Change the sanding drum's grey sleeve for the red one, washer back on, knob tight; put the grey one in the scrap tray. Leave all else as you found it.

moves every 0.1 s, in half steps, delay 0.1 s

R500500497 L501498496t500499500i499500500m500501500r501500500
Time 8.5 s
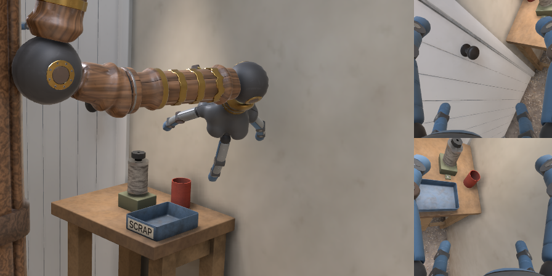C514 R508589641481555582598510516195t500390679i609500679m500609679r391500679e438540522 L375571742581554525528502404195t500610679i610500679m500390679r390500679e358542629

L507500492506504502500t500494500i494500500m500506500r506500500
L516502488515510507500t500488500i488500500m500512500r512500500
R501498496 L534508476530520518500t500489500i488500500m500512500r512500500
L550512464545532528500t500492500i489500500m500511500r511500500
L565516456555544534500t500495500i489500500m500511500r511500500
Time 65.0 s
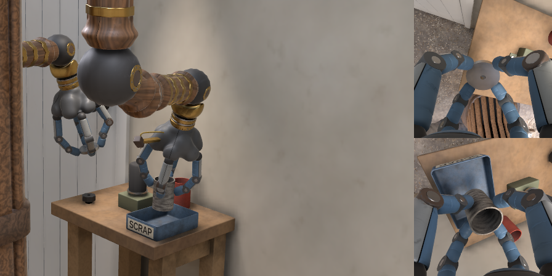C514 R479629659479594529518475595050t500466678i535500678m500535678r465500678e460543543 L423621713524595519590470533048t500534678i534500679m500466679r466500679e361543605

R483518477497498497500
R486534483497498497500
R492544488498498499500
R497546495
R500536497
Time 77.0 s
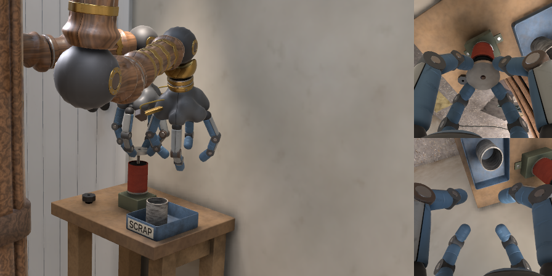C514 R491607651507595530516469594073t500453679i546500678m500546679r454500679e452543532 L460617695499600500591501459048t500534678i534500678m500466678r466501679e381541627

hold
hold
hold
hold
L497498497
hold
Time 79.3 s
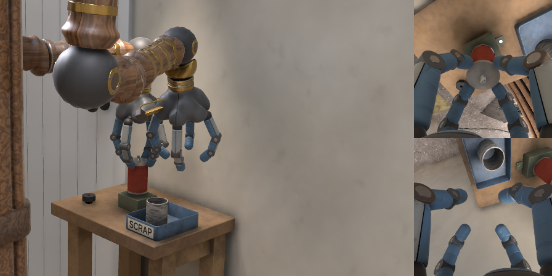C514 R491607651508595530516469594073t500453679i546500678m500546679r454500679e452543532 L459624695500600500592500460052t500536679i536500679m500464679r464500679e381541627

L498484499t500506500i506500500m500494500r493500500
L498470499t500506500m500494500
L496452499503500500500t500504500
L487440499504500498500t500501500
L461454503507502495500
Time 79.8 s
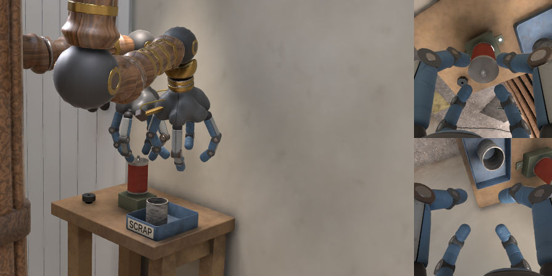C514 R491607651508595530516469594073t500453679i546500678m500546679r454500679e452543532 L459617695500600501592500460065t500543679i542500679m500458679r458500679e380542626

L432476508514502491500
L410500509518500489500
L400516511519500487500
R498498499 L403538511518500489500
L414558510512500492500
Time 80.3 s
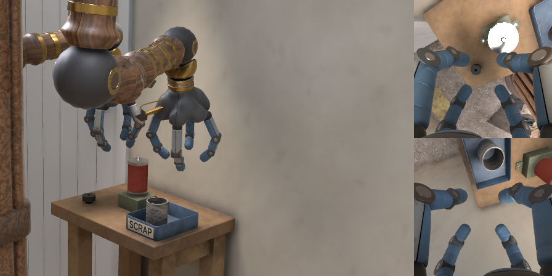C514 R491607651508595530516469594073t500453679i546500678m500546679r454500679e452543531 L441613698509599513591497459065t500543679i542500679m500458679r457500679e365543610

L438578510504500498500
L461590506497500503500
L482592503493500508500
L493584502491500508500
L498560499492500506500
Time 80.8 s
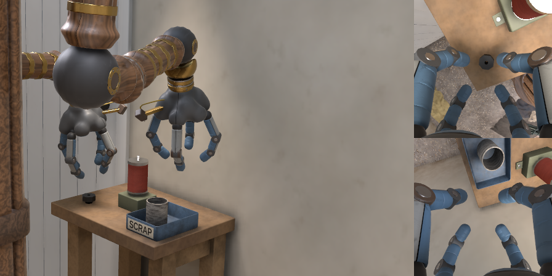C514 R491607651508595530516469594073t500453679i546500678m500546679r454500679e452543532 L426635700510598515591497459065t500543679i542500679m500458679r457500679e361543606

L498536496495500503500
L498516496499500502500
hold
hold
hold
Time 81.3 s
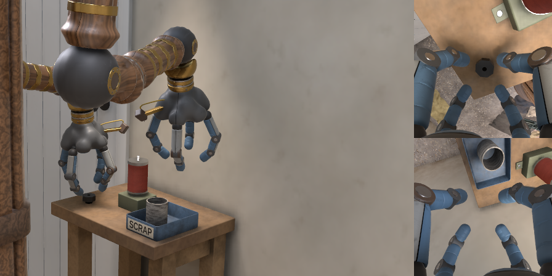C514 R491606651508595530516469594073t500453679i546500678m500546679r454500679e452543532 L425644700507599510591498459065t500543679i542500679m500458679r457500679e364543611

L501498498
hold
L501498498
hold
L500498500
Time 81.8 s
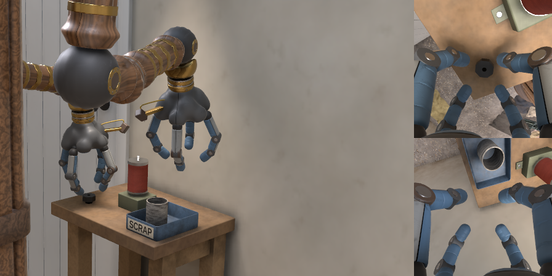C514 R491606651508595530516469594073t500453679i546500678m500546679r454500679e452543532 L426644700507599510591498459065t500543679i542500679m500458679r457500679e365543611

hold
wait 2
L500504497495504503500t500495500i495500500m500505500r506500500
L501512498491510508500
L501522498486512509500t500495500i495500500m500505500r506500500
L501532498486512509500t500495500i495500500m500505500r506500500
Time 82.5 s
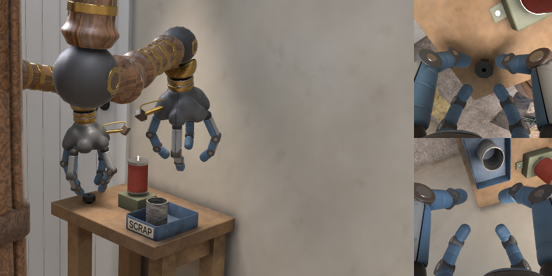C514 R491606651508595530516469594073t500453679i546500678m500546679r454500679e452543532 L426646701505600507590499456058t500539679i539500679m500461679r461500679e367543614

L500532500492508506500t500495500i495500500m500505500r506500500
L498526499t500495500i495500500m500505500r506500499
L498512499t500495500i495500500m500506500r506500499
L498502496t500495500i495500500m500506500r506500500
Lt500495500i495500500m500506500
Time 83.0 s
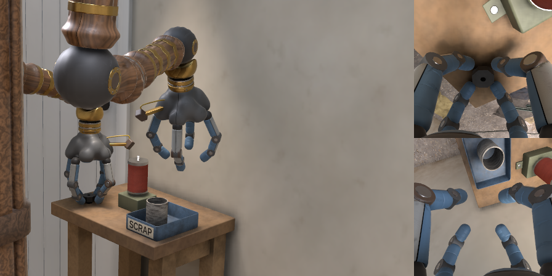C514 R491607651508595530516469594073t500453679i546500678m500546679r454500679e452543532 L426653701500600500587500451043t500531679i532500679m500468679r469500679e371543621

Lt500495500i495500500m500506500r505500500
Lt500495500i495500500m500506500r506500500
Lt500499499i498499499m500503499r502500499
Lt500493496i490499494m500511494r510500494
L498498499t500487493i481500490m500520489r519500490
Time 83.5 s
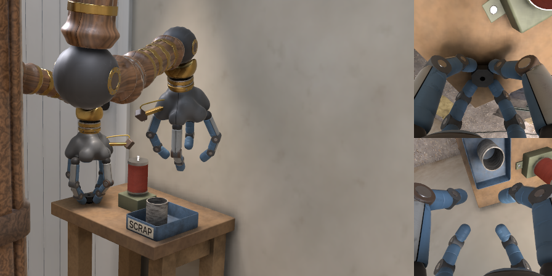C514 R491607651508595530516469594073t500453679i546500678m500546679r454500679e452543532 L426653700500600500587500451034t500527680i528500680m500473680r474500680e371543621

L498488499t500484491i476500487m500524486r524500487
L500476497501498498500i477499488
L500460497505494497500r522500488
L500442497511490494500t500485492
L498422496515484489500
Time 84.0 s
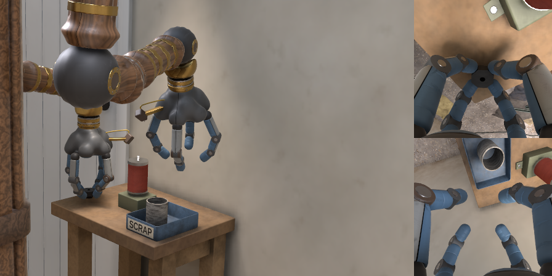C514 R491607651508595530516469594073t500453679i546500678m500546679r454500679e452543532 L426648700501600502588500453031t500525678i526501678m500475679r476500678e369543618

L500406497517480486500
L507400495515478486500
L519402493510476488500
L543412493504472490500
L566426491495470496500
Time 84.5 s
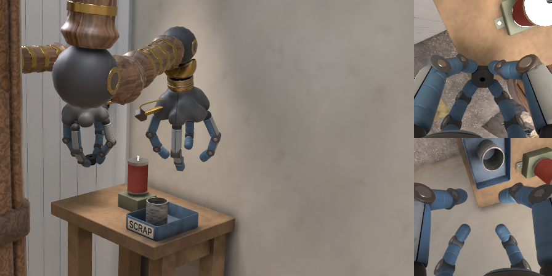C514 R491606651508595530516469594073t500453679i546500678m500546679r454500679e452543532 L428623700511598516595494470031t500525678i526501678m500475679r476500678e360543604

L584448488487468502500
L594466486481468507500
L594478486479470509500
L587486485481470510500
L561502487485460508500
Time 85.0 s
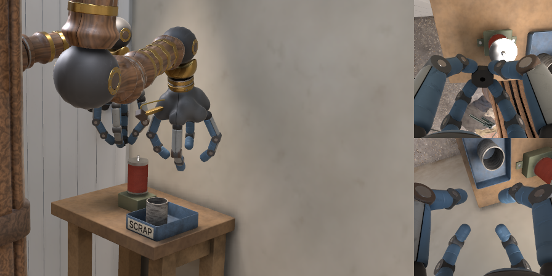C514 R491607652508595530516469594073t500453679i546500678m500546679r454500679e452543532 L450611697505600507600495501031t500525678i526501678m500475679r476500678e372543619

L533518492492450503500
L512522495496460499500
L503516497498480499500
L498510499
L498502499500498500500
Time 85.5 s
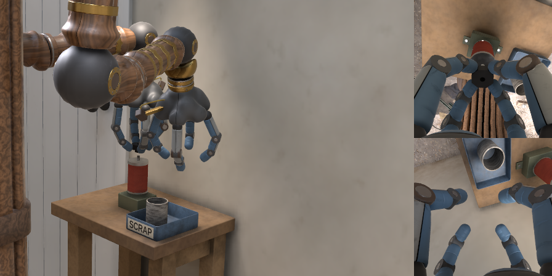C514 R491606651508595530516469594073t500453679i546500678m500546679r454500679e452543531 L460614695500600500594500534031t500525678i526501678m500475679r476500678e380541627

hold
hold
hold
hold
L497498497
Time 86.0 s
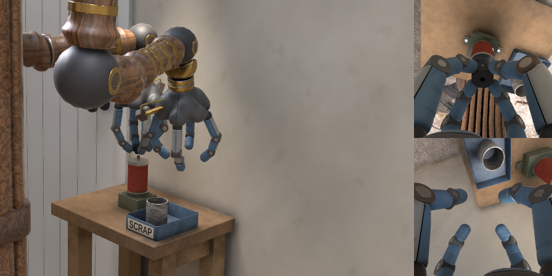C514 R491607651508595530516469594073t500453679i546500678m500546679r454500679e452543532 L460615695500600500594501535031t500525678i526501678m500475679r476500678e380541627

hold
L497500497
hold
L498498499
hold
L500500500501504498500
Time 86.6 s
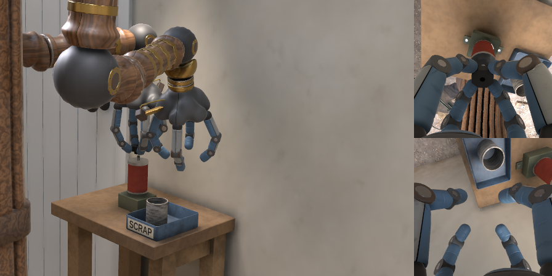C514 R491607651508595530516469594073t500453679i546500678m500546679r454500679e452543532 L459615695500600500594501535031t500525678i526501678m500475679r476500678e380541627

L501504498501508498500m498523487r522501488
L501508498501508498500
L501512498
L498512499500502500500
L498510499
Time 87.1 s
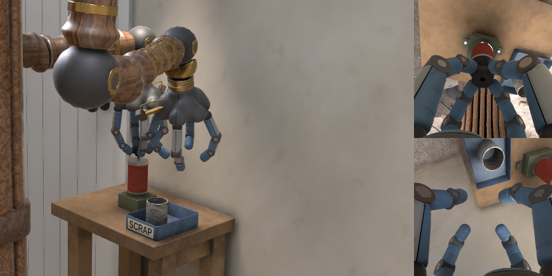C514 R491606651508595530516469594073t500453679i546500678m500546679r454500679e452543532 L460617695500600500595499530031t500525678i526500678m500475679r475501678e380541627

L498506499500510500500
L498502499500528500500
L498500499500546500500
L498500499500556500500
L498500499501568498500
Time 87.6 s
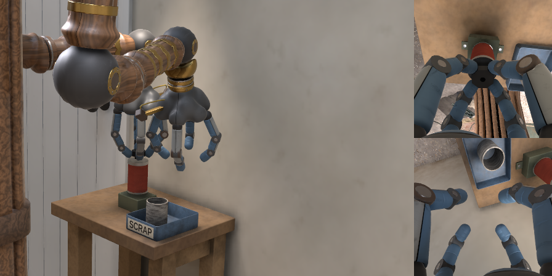C514 R491606651508595530516469594073t500453679i546500678m500546679r454500679e452543532 L460619695500600500599500510031t500525678i526500678m499475679r475501678e380541627

L498500499501582498500i478501488m501523487
L498500499500590500500
L498500499500594500500
L498500499500594500500
L498500499500592500500
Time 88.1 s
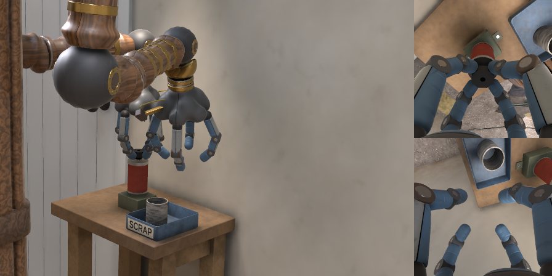C514 R491606651508595530516469594073t500453679i546500678m500546679r454500679e452543532 L459619695500600500577500436031t500525678i526501678m500475678r475501678e380541628

L498500499500592500500
L498500499500594500500
L498500499500594500500
L498500499500594500500
L498500499500592500500
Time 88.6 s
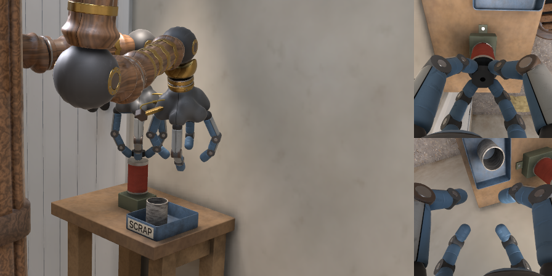C514 R491607651508595530516469594073t500453679i546500678m500546679r454500679e452543532 L459619695500600500498500400031t500525678i526501678m500475678r476501678e380541628

L498500499500592500500
L498500499500594500500
L498500499500594500500
L498500499500592500500
L498500499500592500500
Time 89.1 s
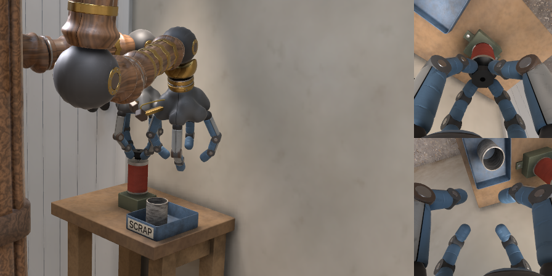C514 R491607651508595530516469594073t500453679i546500678m500546679r454500679e452543532 L459619695500600500420500440031t500525678i526501678m500475678r476501678e379541629

L498500499500594500500
L498500499500594500500
L498500499502592501500
L498500499502592501500
L498500499500594500500
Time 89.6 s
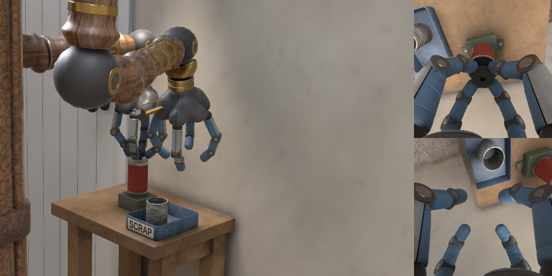C514 R491607651508595530516469594073t500453679i546500678m500546679r454500679e452543532 L460619695499600500403499525031t500525678i526501678m500475678r476501678e379541629

L498500499500594500500
L500500500500592500500
L500500500500592500500
L498500499501594498500
L498500499501594498500
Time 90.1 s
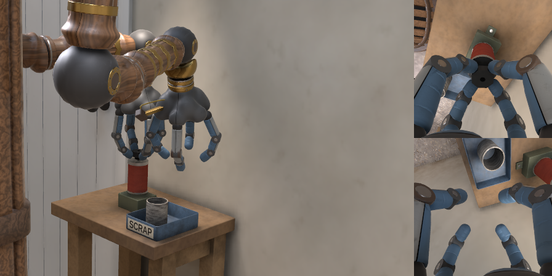C514 R491606651508595530516469594073t500453679i546500678m500546679r454500679e452543532 L460619695500600500460500592031t500525678i526501678m500475678r476501678e379541629

L500500500500592500500
L500500500502592501500
L500500500503582500500
L500500500501566498500
L500500500500540500500r522499487
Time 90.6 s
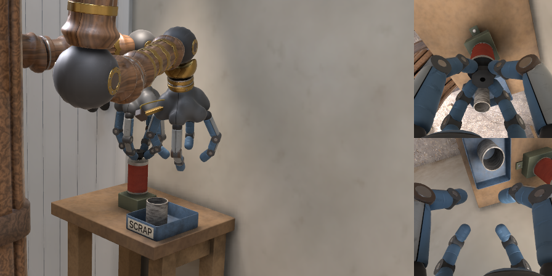C514 R491606651508595530516469594073t500453679i546500678m500546679r454500679e452543532 L460619695500600501544499590031t500525678i526500678m500475678r475501678e378541629

hold
hold
L500500500501496498500t500488494i482501491m500519490r518500490
L500500500500494500500t500496498i493500497m500508497r507500497
L500500500500488500500t500501500i501500500m499500500r500501500
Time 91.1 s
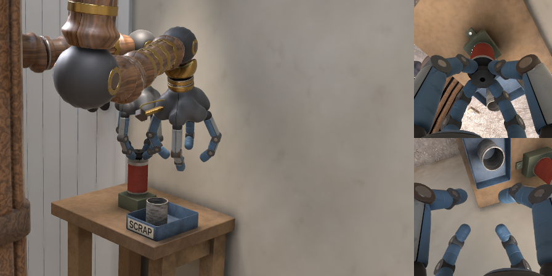C514 R491607651508595530516469594073t500453679i546500678m500546679r454500679e452543532 L460619695500600500559500581031t500525678i526501678m500475679r475500678e378541629

L500500500501480498500t500501500m500499500r499500500
L500500500501460498500t500502500i501500500m500499500r498500500
L498500499500438500500t500502500i502500500m500498500r498500500
L498498499500428500500t500503500i504500500m499497499r497501500
L498498499500422500500
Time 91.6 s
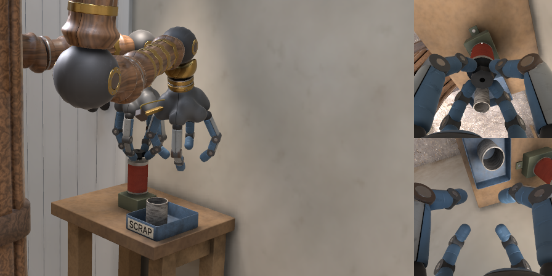C514 R491607651508595530516469594073t500453679i546500678m500546679r454500679e452543532 L460619695500600500531500595037t500528678i529501679m501471679r472500679e378541629

L500498497500414500500i501500500
L500498497500410500500t500501500i500499500m500498500r498500500
L498498499500408500500t500502500i500499500
L500498497500408500500i501499500r498499500
L500498497500408500500
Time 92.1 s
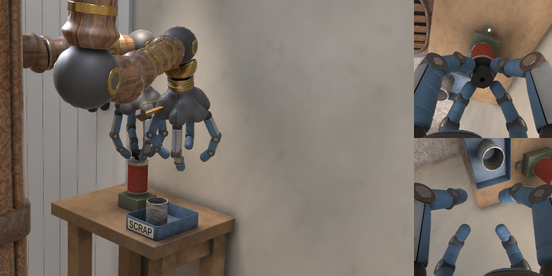C514 R491606651508595530516469594073t500453679i546500678m500546679r454500679e452543532 L460619695500600500451500587043t500531678i531500679m500468678r469501679e379541629

L498498499500406500500
L498498499500406500500
L498498499500408500500
L501498498500408500500
L500500500500408500500
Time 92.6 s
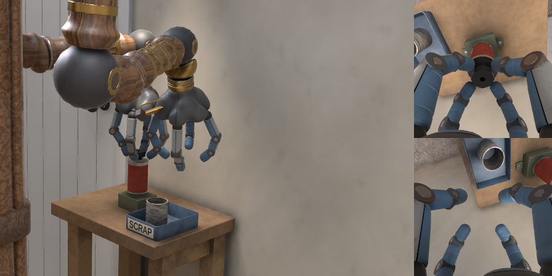C514 R491606651508595530516469594073t500453679i546500678m500546679r454500679e452543532 L460619695499600500401499515044t500532678i532500679m500468679r468500679e379541629

L498500499500408500500
L500498497500406500500
L498496499500406500500
L498498499500408500500
L498498499500408500500
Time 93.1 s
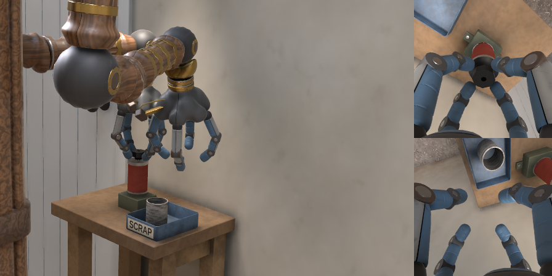C514 R491606651508595530516469594073t500453679i546500678m500546679r454500679e452543532 L460619695499600500427499432044t500532678i532500679m500468679r468500679e380541629

L498498499501408498500
L498498499501408498500
L497498497500406500500
L500498497500406500500
L498498499500408500500
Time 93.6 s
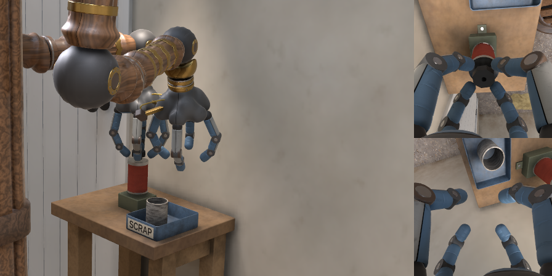C514 R491606651508595530516469594073t500453679i546500678m500546679r454500679e452543532 L460619695500600500508500400044t500532678i532500679m500468679r468500679e380541628

L498498499500408500500
L498498499501408498500
L498498499501408498500
L500498497500406500500
L500498497500406500500
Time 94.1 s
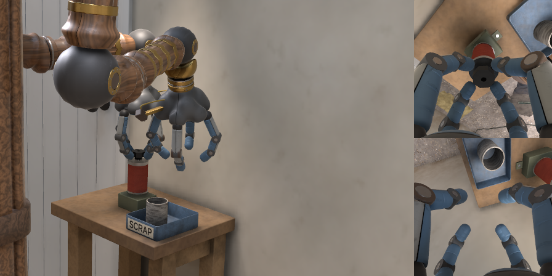C514 R491607651508595530516469594073t500453679i546500678m500546679r454500679e452543532 L460618695500600500583500444044t500532678i532500679m500468679r468500679e380541627

L498500499500412500500
L498500499500420500500
L498498499501446498500
L500498497501478498500
L500498497500496500500
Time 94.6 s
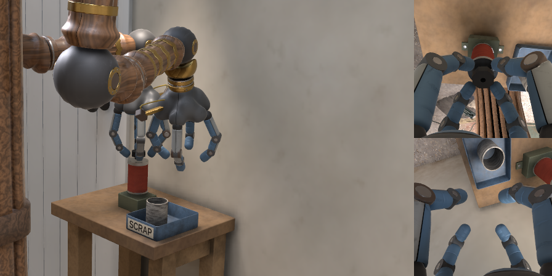C514 R491607651508595530516469594073t500453679i546500678m500546679r454500679e452543532 L460618695501600500598499517044t500532678i532500679m500468679r468500679e381541627

hold
Lr501500500
L497500497500502500500t500496500i496500500m500504500r505500500
L495500496500506500500
L497498497500510500500t500496500i496500500m500504500r505500500
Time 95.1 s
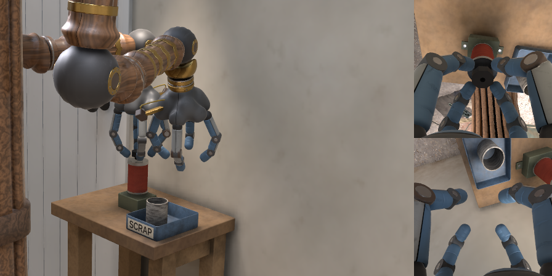C514 R491607651508595530516469594073t500453679i546500678m500546679r454500679e452543532 L460619695500600500598500519043t500531678i531500679m500469679r470500679e381541627

L498498499500516500500t500496500i495500500m500505500r505500500
L498498499500534500500t500496500r501500500
L498500499500554500500t500501500i500501500m500502500
L498500499500568500500t500496498i493501497m500507497r509499496
L498500499500574500500t500490495i484501492m501515492r518499491
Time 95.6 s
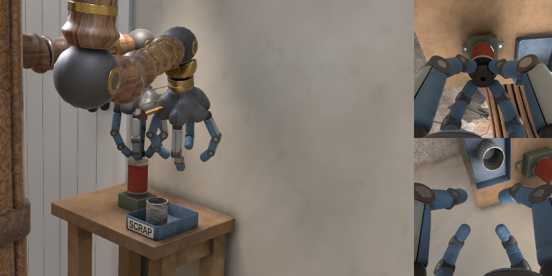C514 R491606651508595530516469594073t500453679i546500678m500546679r454500679e452543532 L460618695500600500600500491034t500527679i527500679m500473679r473500680e381541627

L498498499501582498500t500484491i477500487m501523487r525499486
L500498497501590498500
L500496497500592500500t500485492m501521488r523500487
L498496499500592500500t500486493i478501488r523500488
L498496499500594500500
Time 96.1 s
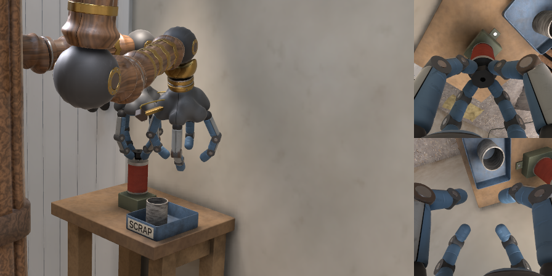C514 R491606651508595530516469594073t500453679i546500678m500546679r454500679e452543532 L459619695500600500562499422031t500525678i525500678m500475678r475500678e380541627

L500496497500594500500
L500496497500592500500
L498496499500592500500
L500496497500594500500
L500496497500594500500e496500510
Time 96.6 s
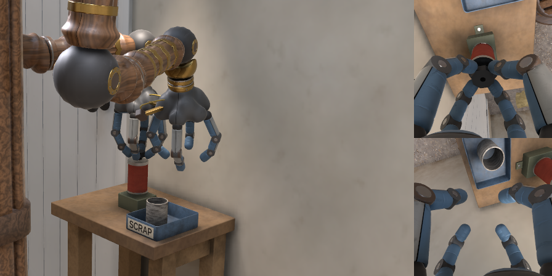C514 R491606651508595530516469594073t500453679i546500678m500546679r454500679e452543531 L459619695500600499477499403031t500525678i526500678m500475678r475500678e380541628

L500496497500594500500
L498496499500592500500
L500496497500592500500
L498496496500594500500
L497496497500594500500
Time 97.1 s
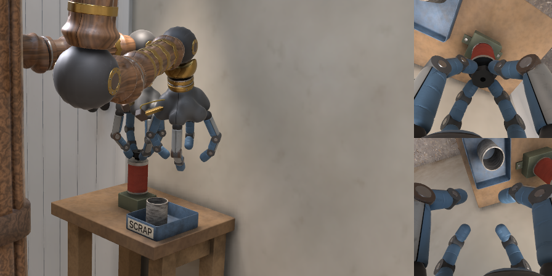C514 R491606651508595530516469594073t500453679i546500678m500546679r454500679e452543531 L460619695499600500409499458031t500525678i525500678m500475678r475500679e380541629

L497498497500592500500
L497496497500592500500
L497496497500594500500
L500498497500594500500
L498496499500592500500
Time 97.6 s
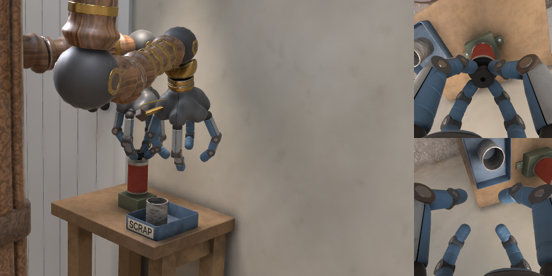C514 R491607651508595530516469594073t500453679i546500678m500546679r454500679e452543531 L460619695499600500411499545031t500525678i525500678m500475678r475500679e379541629

L497496497500592500500
L497498497500594500500
L498498499500594500500
L498496499500592500500
L497496497500592500500
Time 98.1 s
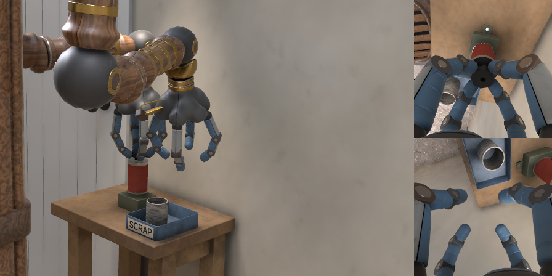C514 R491607651508595530516469594073t500453679i546500678m500546679r454500679e452543531 L460619695500600500481500598031t500525678i525500678m500475678r475500679e379541629

L498498499501590498500
L498498499501584498500
L498496499500566500500
L498496499500532500500
hold
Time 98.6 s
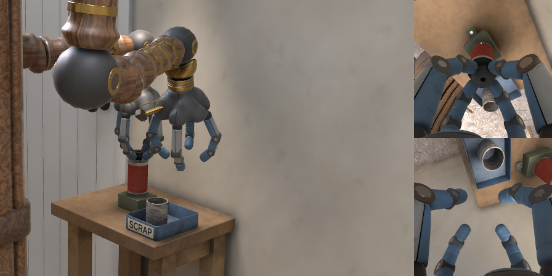C514 R491606651508595530516469594073t500453679i546500678m500546679r454500679e452543532 L460619695501600500557500582031t500525678i525500678m500475678r475500679e378542629

hold
L498496499502500501500
hold
L498498499500500500500
Lt500492496i487501494m501512494r513500494
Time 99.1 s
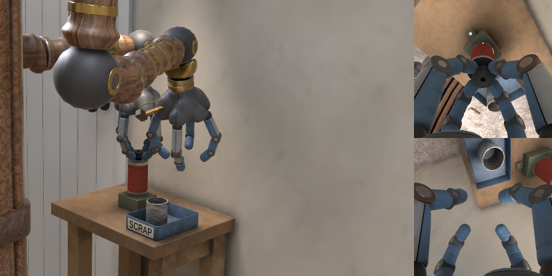C514 R491607651508595530516469594073t500453679i546500678m500546679r454500679e452543532 L460619695500600501559499580031t500525678i525500678m500475678r475500679e378542629

L498496499500496500500t500499500i499500500m500501500r501500500
L498496499500492500500t500501500i501500500m500499500r499500500
L498498499500488500500t500501500i501500500m500499500r499500500
L498498499500474500500t500502499i502500499m500499499r499500499
L498498499500452500500t500502499i502500499m500498499r498501499
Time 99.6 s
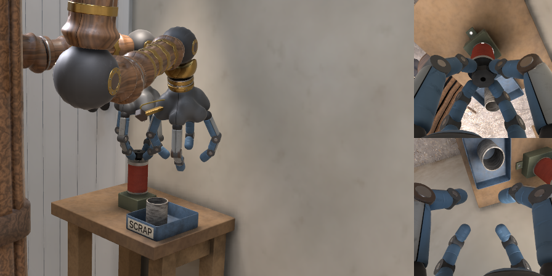C514 R491607651508595530516469594073t500453679i546500678m500546679r454500679e452543532 L460619695500600500555500584035t500527679i527500679m500473679r473499679e378542629

L500500497500440500500t500503499i503500499m500497499r497501499
L500500497500440500500t500501500i502500500
L498498499500436500500t500501500i502500500m500498500r497500500
L498498499500424500500t500501501i502500501m500498501
L500498497500412500500
